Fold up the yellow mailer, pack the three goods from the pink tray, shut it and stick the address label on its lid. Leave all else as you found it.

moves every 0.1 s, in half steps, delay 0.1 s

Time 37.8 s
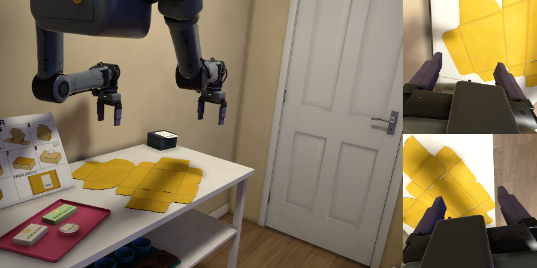C514 R522584624500600500582500442094e501527536 L412598635500600500582500443094e386549549

hold
R500494500 L500494500
R500482500e500482500 L500482500e500482500
R500472500e500468500 L500472500e500468500
R500472502e500468500 L500474502e500468500
R500486500e500484500 L500488500e500484500
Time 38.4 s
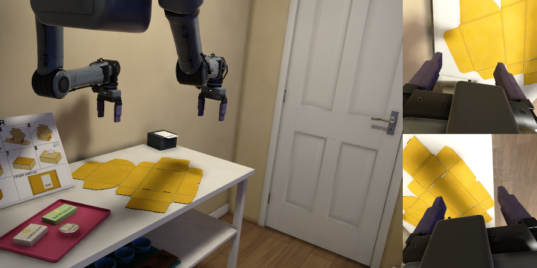C514 R522580624500600500582500442094e501524536 L412594635500600500582500443094e386546549

hold
hold
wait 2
R500500500
B501499503
B502496508
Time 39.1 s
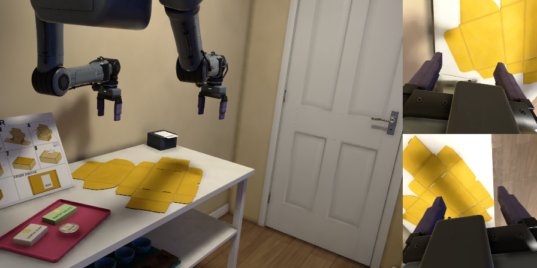C514 R522579624500600500582500442094e501521536 L412593635500600500582500443094e386544549

B503492515
B505488523
B507485530
B509482536
B511480542
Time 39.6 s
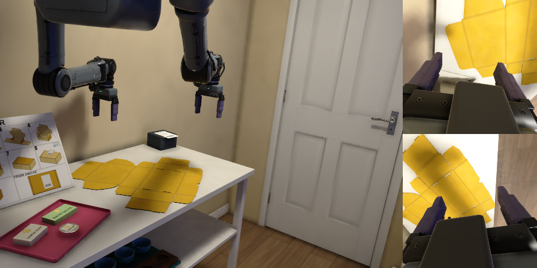C514 R518579630500600500586500450094e504521540 L408593632500600500587500450094e389544545

B512477548
B514474553
B515471558
B516469563
B517467568
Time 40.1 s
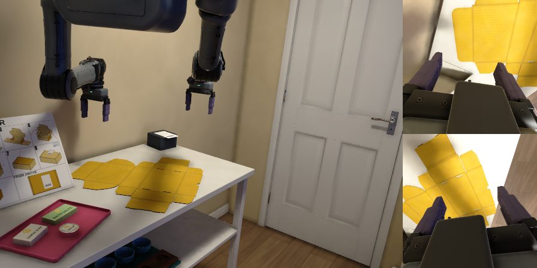C514 R508579644500600500595500468094e512521552 L399593624500600500595500468094e397544535

B519466571
B520464574
B520463577
B521462580
B522461581
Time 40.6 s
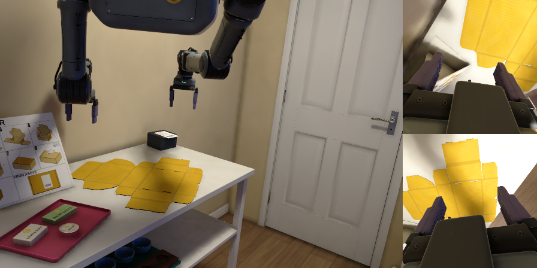C514 R488579659500600500600500496094e518521571 L390593609500600500600500497094e413544523

B522460581
B521461581
B521461581
B522461581
B521462579
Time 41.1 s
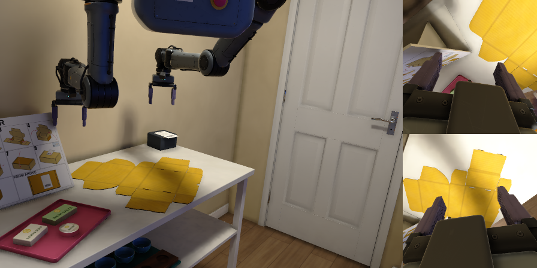C514 R463579668500600500596500528094e519521595 L385593590500600500596500528094e434544516

B520463577
B520464574
B519466571
B517468567
B516470563
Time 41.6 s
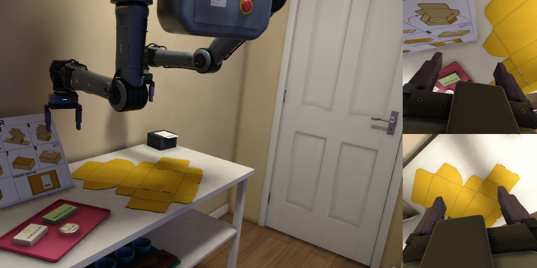C514 R436579670500600500583500556094e511521619 L386593571500600500582500557094e458544516

B515471558
B513474553
B512477547
B510480541
B509482535
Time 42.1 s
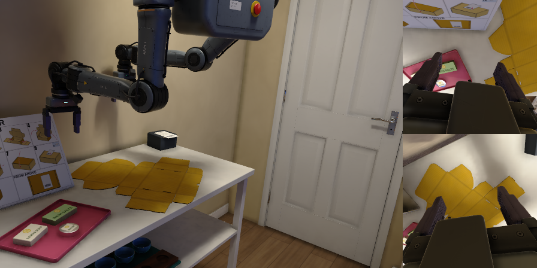C514 R419579666500600500570500572094e503521631 L390593560500600500570500572094e471544520

B507485529
B505489523
B503493515
B502496508
hold
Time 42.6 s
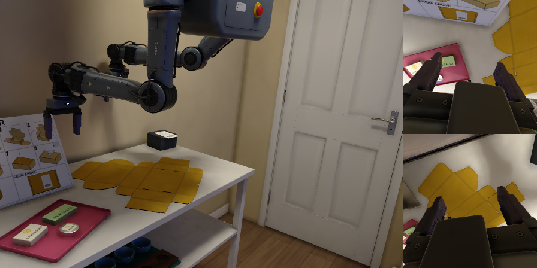C514 R413579664500600500564500577094e499521636 L392593556500600500564500577094e476544522

hold
hold
hold
hold
R502502502
R513518506500494500500
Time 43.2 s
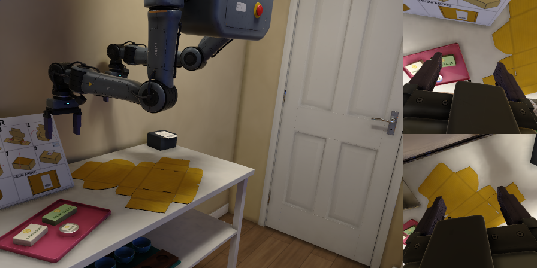C514 R413579664500600500564500577094e499522636 L392593556500600500564500577094e476544522

R535544512502484500500
R562572515504476499500
R586594514502468502500e578552504
R605602509500460500500e594554505
R616598500500456500500e600550499
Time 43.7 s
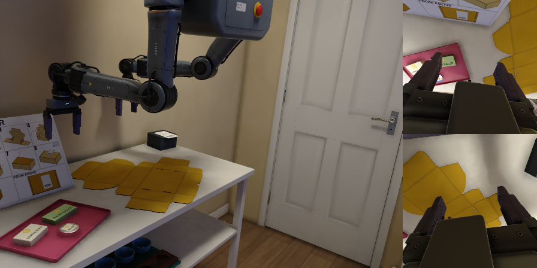C514 R429597667500600502546498589094e511530636 L392593556500600500564500577094e476544522

R614588491498458500500e599540496
R603570485498464498500e585528496
R579548485498472498500e562518496
R543526492498484498500e534510498
R516508497e510504498
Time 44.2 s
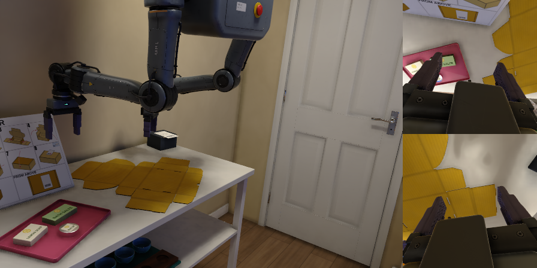C514 R455616664500600501513499599094e535540636 L392593556500600500564500577094e476544522

R502500500498500500500
hold
hold
hold
L499500504
L499498514500498502500
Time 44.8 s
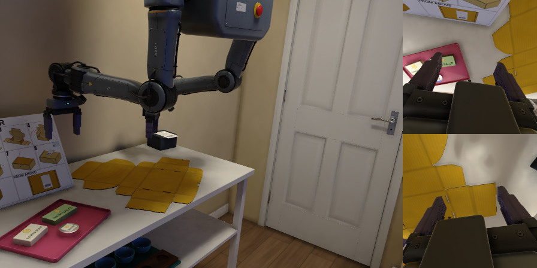C514 R456616664500600500513500599094e536540635 L392593556500600500564500577094e476544522

L499496529501496504500
L500494541501496504500
L500492555503494506500
L502492565503492507500
L508492574503490507500
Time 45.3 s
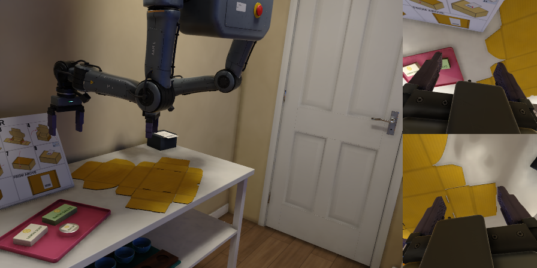C514 R456616664500600500513500599094e536540635 L392592565496600501561501579094e474544522

L515492581503490507500
L522494583504488509500
L532498585506486509500
L542502584506486509500
L549504578506486509500
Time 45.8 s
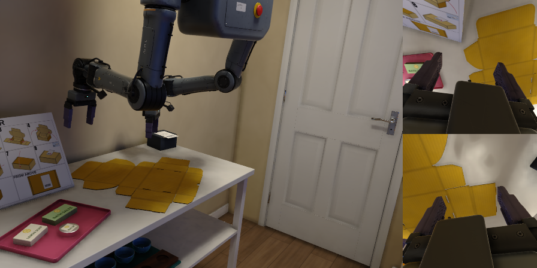C514 R456616664500600500513500599094e536540635 L397590587488599503551503586094e467544522

L558510568506486509500
L564516559506486509500
L568522548504486509500
L570528536506484509500
L571532521505484507500
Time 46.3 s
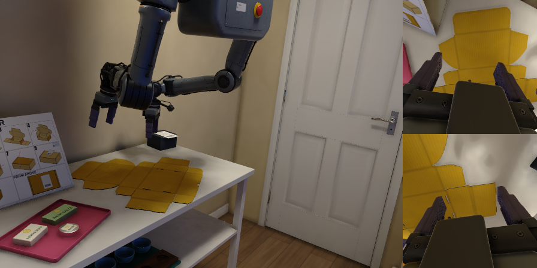C514 R456616664500600500513500599094e536540635 L414594606478597505538504592094e459542519

L571536507505486507500
L564538496503486507500
L561538487503486507500
L555536479505488505500
L548536473503490506500
